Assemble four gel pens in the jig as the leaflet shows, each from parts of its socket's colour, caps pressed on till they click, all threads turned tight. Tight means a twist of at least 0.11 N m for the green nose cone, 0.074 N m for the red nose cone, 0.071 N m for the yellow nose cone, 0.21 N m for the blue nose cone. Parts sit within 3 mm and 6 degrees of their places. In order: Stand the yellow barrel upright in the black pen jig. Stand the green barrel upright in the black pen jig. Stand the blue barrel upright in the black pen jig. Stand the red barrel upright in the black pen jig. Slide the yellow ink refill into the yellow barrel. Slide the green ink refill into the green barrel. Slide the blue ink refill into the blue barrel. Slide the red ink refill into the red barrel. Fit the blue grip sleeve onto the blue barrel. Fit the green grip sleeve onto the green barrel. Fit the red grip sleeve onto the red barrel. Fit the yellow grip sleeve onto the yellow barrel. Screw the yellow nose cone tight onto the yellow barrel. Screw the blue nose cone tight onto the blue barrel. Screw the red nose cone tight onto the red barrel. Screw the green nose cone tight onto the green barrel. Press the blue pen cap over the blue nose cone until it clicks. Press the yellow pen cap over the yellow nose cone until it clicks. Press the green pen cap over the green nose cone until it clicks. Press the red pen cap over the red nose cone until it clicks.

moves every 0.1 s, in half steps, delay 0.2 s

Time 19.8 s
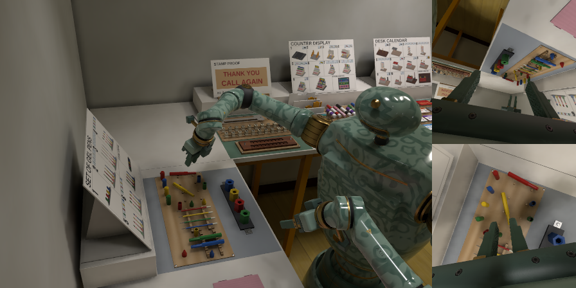C532 R487692516471592526566500575020e535644566 L564680437467570563412500453080e621665346

R504584501503498505500
R504564501
R502534500
hold
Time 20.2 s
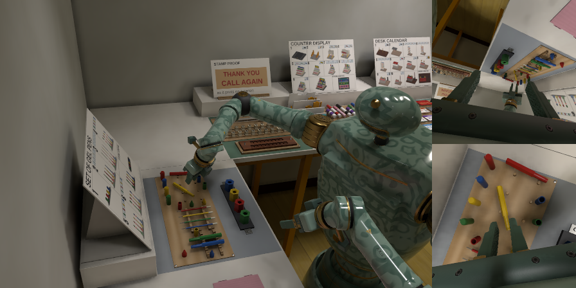C532 R487711517468591528566500575020e535652566 L564680437467570563412500453080e621665346

R502500500
hold
R502502500
R502518500
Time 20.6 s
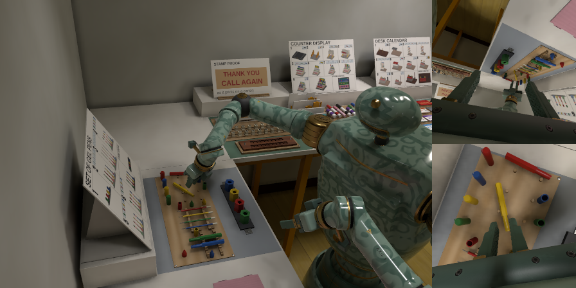C532 R487714517468591528566500575020e535653566 L564680437467570563412500453080e621665346

R502534500
R502546500500502502500
R500548500
R500538500
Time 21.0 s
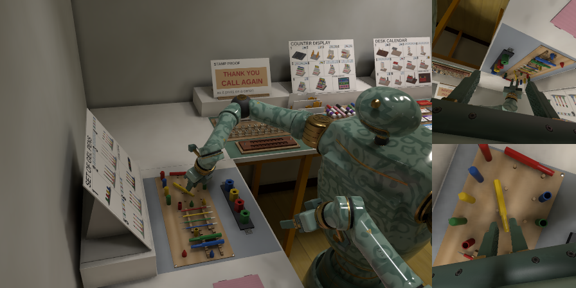C532 R487719517468591528566500575020e534655566 L564680437467570563412500453080e621666346

R500522500
R502508500
R502502500
hold
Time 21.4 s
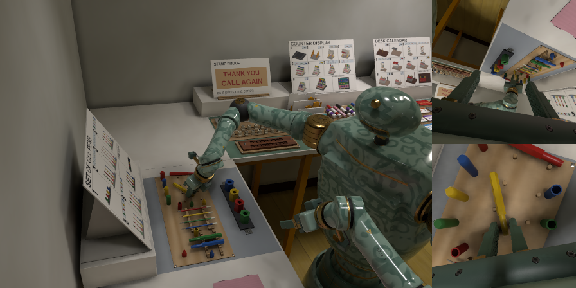C532 R487726517468590528567500575020e534658565 L564680437467570563412500453080e621665346

hold
R500498500500500500487
hold
hold
hold
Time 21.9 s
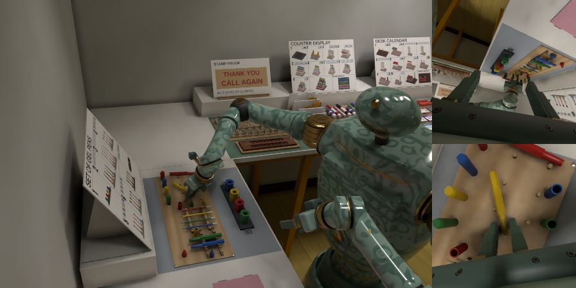C532 R487726517468590528567501575018e534658565 L564680437467570563412500453080e621666346

hold
R502500500500500500497
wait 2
R502484500
R502466500498498498500
R508446499497498491500
R520438499495496479500
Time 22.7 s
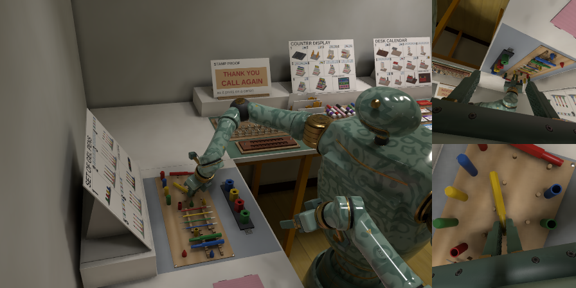C532 R487725517468590528567500575010e534658565 L564680437467570563412500453080e621666346

R539440498490492460500
R554446494484488445500e505472507
R564448493479486436500
R566448492478486432500
